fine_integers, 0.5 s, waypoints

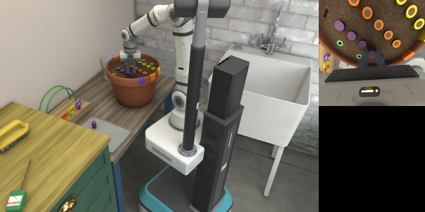R 444 3 247, 1 0 -100, -69 -72 0, 22. Base. Camera -576 920 1046, 52 -60 -61, -75 -67 1
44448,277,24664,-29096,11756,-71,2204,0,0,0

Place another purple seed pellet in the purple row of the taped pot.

44445,276,21955,-29080,11755,-48,1314,2,0,3
